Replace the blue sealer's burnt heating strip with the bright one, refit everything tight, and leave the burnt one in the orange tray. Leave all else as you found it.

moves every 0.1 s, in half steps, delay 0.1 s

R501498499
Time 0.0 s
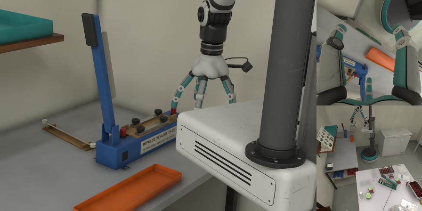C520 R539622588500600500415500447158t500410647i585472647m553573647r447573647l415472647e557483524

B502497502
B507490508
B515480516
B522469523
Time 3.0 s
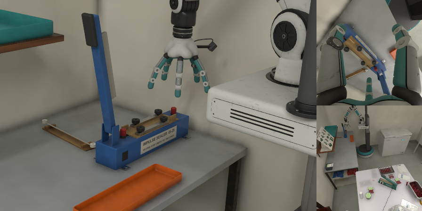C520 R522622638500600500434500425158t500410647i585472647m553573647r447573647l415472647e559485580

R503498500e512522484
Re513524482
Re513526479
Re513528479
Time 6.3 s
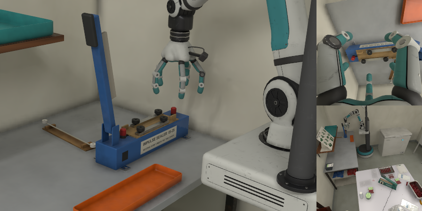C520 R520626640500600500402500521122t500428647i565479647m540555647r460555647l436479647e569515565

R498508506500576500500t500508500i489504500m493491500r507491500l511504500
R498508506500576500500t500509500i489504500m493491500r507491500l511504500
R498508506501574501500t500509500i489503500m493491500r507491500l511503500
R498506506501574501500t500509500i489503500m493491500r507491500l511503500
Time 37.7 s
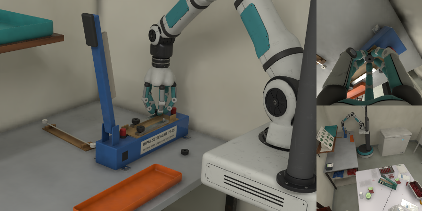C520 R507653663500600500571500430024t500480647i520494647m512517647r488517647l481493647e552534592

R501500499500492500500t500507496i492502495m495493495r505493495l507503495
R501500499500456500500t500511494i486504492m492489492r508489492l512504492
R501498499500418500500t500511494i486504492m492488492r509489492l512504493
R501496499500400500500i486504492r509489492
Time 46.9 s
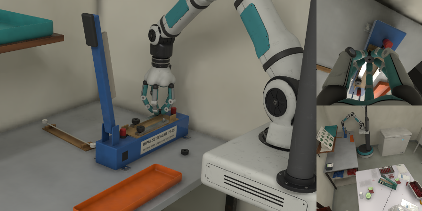C520 R507653663500600500534500406024t500480646i519494646m512517646r489516646l482494645e552533592

R501498499500540500500m503504500l494498501
R501498499500578500500t500498500
R503498500500600500500i501500501l499500501
R503498500500606500500
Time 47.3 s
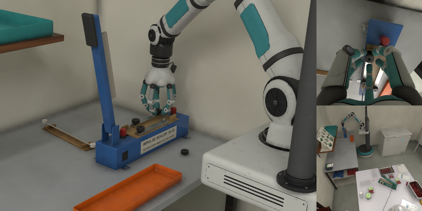C520 R507653663500600500505500400034t500475646i525492646m515521646r486520646l476492646e552533592

R501498499500606500500
R501498499500604500500
R501498499500604500500
R503498500500606500500
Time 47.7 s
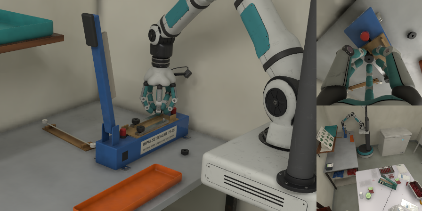C520 R507653663500600500434500425035t500475646i525492647m515521646r485521646l476492646e552533592

R501498499500606500500
R501498499500606500500
R501498499500606500500
R503498500500606500500
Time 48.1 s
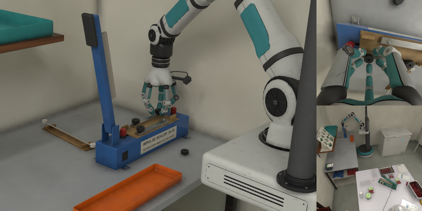C520 R507653663500600500400500494035t500475646i525492647m515521646r485521646l476492646e552533592

R503498500500606500500
R500498500501606501500
R500498500501604501500
R501498499500604500500
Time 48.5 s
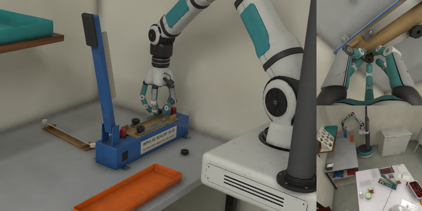C520 R507653663500600500425500566035t500475646i525492647m515521646r485521646l476492646e552533592

R503498500499606501500
R501500499499606501500
R501498499500606500500
R501498499500606500500
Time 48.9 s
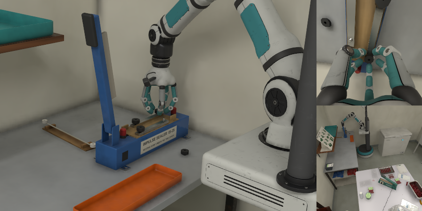C520 R507653663500600500493500600035t500475646i525492647m515521646r485521646l476492646e552533592

R503498500500606500500t500501500i497501499m499499500r501499500l502501500
R503498500500604500500t500505500i494502499m497496500r503496500l505502500
R501498499500604500500t500508501i495502500m495493501r505493501l508503500
R501498499500606500500t500505500i496501500m495492500r502496500l505502500
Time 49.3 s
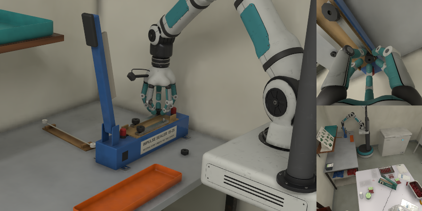C520 R507653663500600500565500576033t500476646i523493646m515520646r486520646l477493647e552533592

R501498499500606500500t500504500i496501500m497496500r503496500l505502500
R501498499501552501500t500504500i495502500m499499499r501499499l501500500
R501500499501468501500t500501499i499501499m496498498r502498498l503500498
R501500499500412500500t500506496i492503495m491490494r506491494l511503494
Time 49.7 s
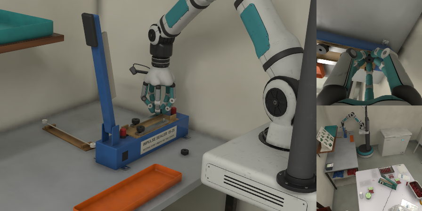C520 R507653663500600500597500522022t500482647i518494647m513515647r489516647l482495647e552533592

R501498499500396500500t500511493i484504490m488483489r511485490l518506489
R501498499500394500500t500514492i480504488m486481486r513483488l520508487
R501496499500394500500i481504489l520509487
R501496499500394500500m487482487l519510488
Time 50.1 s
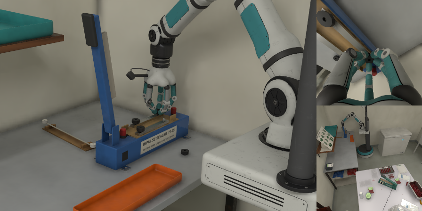C520 R507653663500600500560500580019t500483646i517496645m511514647r489514646l484493646e552533592

R501496499500394500500i482503489r513484488
R501496499500394500500
R501496499500394500500
R500496500500394500500
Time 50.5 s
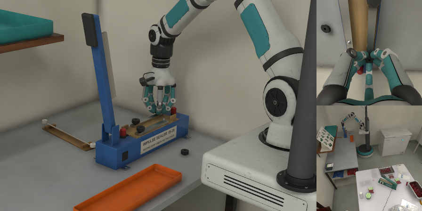C520 R507653663500600500486500599019t500483645i517495645m511514646r489514646l484494646e552533592

R500496500500394500500r513485488l518511488
R501496499500394500500
R500496497500394500500
R499496499500394500500
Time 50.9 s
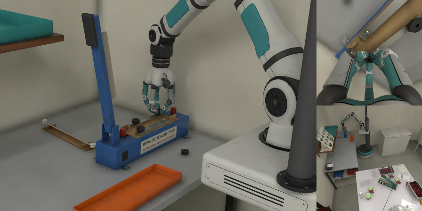C520 R507653663500600500420500560019t500483645i517495645m512513646r490514646l483494646e552533592

R499496499500394500500
R500496497501394501500
R500496497501394501500
R500496497500394500500
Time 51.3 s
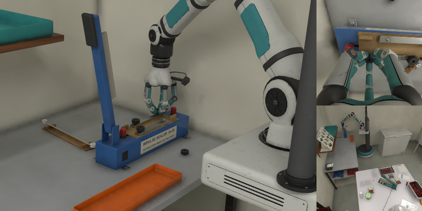C520 R507653664500600500401500487018t500483646i517495645m512513646r490514646l483494646e553533592

R500496497500394500500
R500496497500396500500i482503489m485484487r513485489l519511487
R500496497500396500500
R500496497500394500500t500512493i482503490m486485488r512486490l518510488
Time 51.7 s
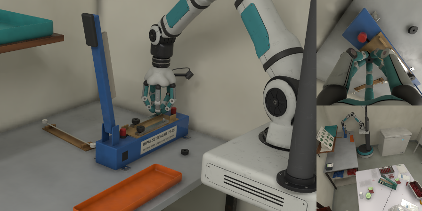C520 R507653664500600500439500421019t500483646i517495645m512513646r490514646l483494646e553533592

R500496497500394500500t500506497i491501496m493492495r506493496l509505495
R500496497500394500500t500499500i500501500m500499500r499500500l500499500
R500496497500410500500i501500500m500501500l499500500
R501498499501450501500r500501500
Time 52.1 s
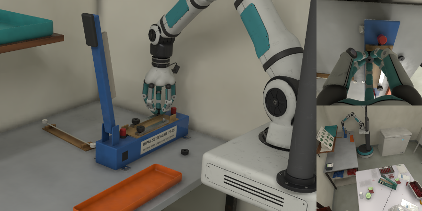C520 R507653664500600500512500401020t500482646i518494646m513514647r490515646l483494646e552533592

Rt500500499m500500499r500501499l499501499
R501498499500498500500t500499499i500499499m501500499r500502499l499500499
Rt500495499i504497499m504504499r497505499l494499499
R501498499t500493500i506497499m503506499r496505500l494498500
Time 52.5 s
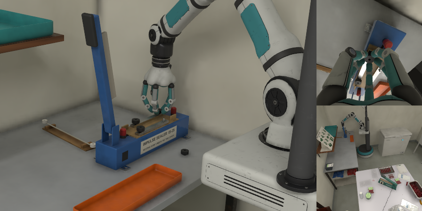C520 R507652663500600500534500406023t500480646i520495646m513515647r489516646l481493646e552533592

R501498499500508500500t500494501i506497500m502505500r497504501
R501498499500544500500t500497501i503499501m500503501r498502501
R503498500500582500500r499501501l499500501
R503498500500602500500
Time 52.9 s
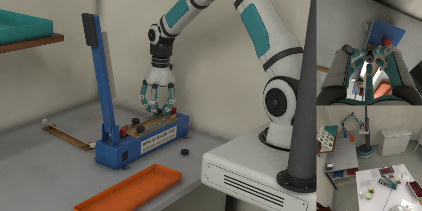C520 R507652663500600500521500402035t500474646i525492646m516520646r485520646l476492646e552533592

R501498499500606500500
R501498499500606500500
R501498499500606500500
R503498500500606500500
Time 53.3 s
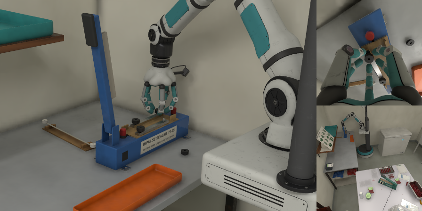C520 R507652663500600500448500415036t500474646i525492646m516521647r485521646l475492647e552533592

R501498499500604500500
R501498499500604500500
R501498499500606500500
R503498500500606500500
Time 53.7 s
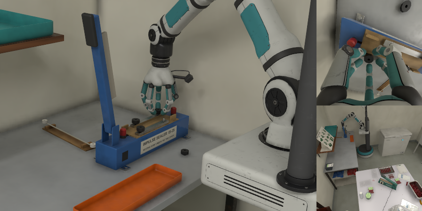C520 R507652663500600500403500476036t500474646i525492646m515521647r485521646l475492647e552533592

R503498500500606500500
R501498499500606500500
R501498499501604501500
R501500499501604501500
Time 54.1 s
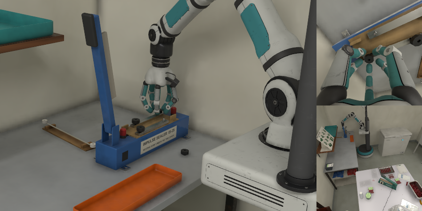C520 R507652663500600500414500552036t500474646i525492646m515521647r485521646l475492647e552533592

R501498499500606500500
R501498499499606501500
R501498501499606501500
R503498500500606500500
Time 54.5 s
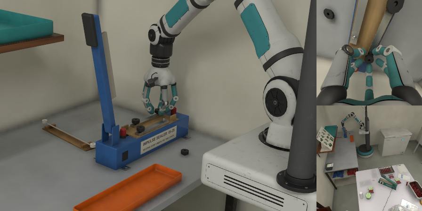C520 R507652663500600500475500597036t500474646i525492646m515521647r485521646l475492647e552533592

R501498499500606500500
R501498499500604500500
R503498500500604500500
R503498500500606500500t500501500i499500500m498498500r501499500l502501500
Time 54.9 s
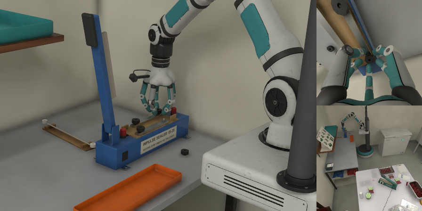C520 R507652663500600500551500586036t500474646i525492646m515521647r485521646l475492647e552533592

R501498499500606500500t500504500i496502500m496496500r503496500l505502500
R501498499500606500500t500508500i493503500m496496500r505493500l508503500
R501498499501606501500t500510500i490503500m497495499r503496500l505502499
R501498499501606501500t500504500i496501500m497495500r503496500l506502500
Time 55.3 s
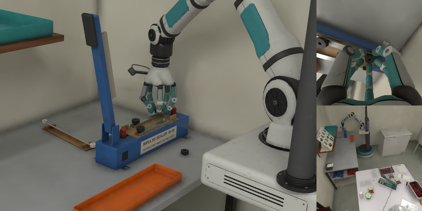C520 R507652663500600500597500525028t500477646i522493646m513518647r487518647l479493647e552533592

R501498499500566500500t500499500i495501500m498497500r502496500
R501500499500484500500t500505497i494503496m495494496r504493496l507502497
R501500499500420500500t500511494i486506491m490488491r508487491l513504491
R501500499500398500500t500516491i480507486m487482486r512483486l519507486
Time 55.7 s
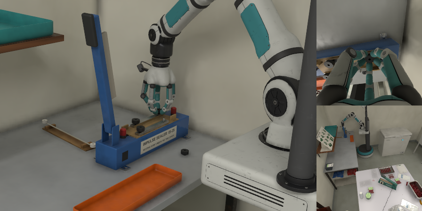C520 R507652663500600500599500487022t500480646i518494647m511516647r489515647l483494647e552533592

R500498500500394500500i480506488r512484488l518508488
R500496500500394500500t500513493i481505489m490482488l517508489
R500496500500394500500i481504489m491481488
R500496500500394500500l517509489
